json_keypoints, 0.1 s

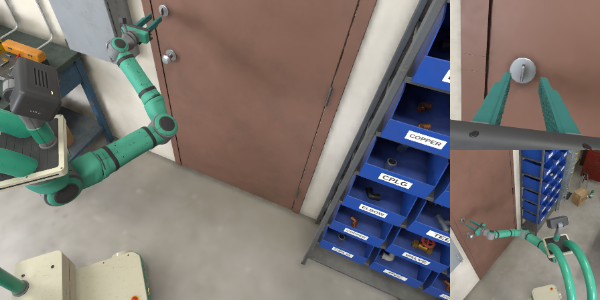R 527 739 1324, 70 72 0, 72 -70 0, 44. Camera 390 -704 2091, 20 60 -78, 95 -32 -1
{"arm": {"points": [443.5, 652.9, 1324.1, 504.4, 761.1, 1324.4, 550.0, 716.8, 1324.2]}}

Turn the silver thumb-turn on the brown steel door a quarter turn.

{"arm": {"points": [444.6, 657.2, 1324.6, 506.7, 764.7, 1325.1, 551.8, 719.8, 1324.9]}}
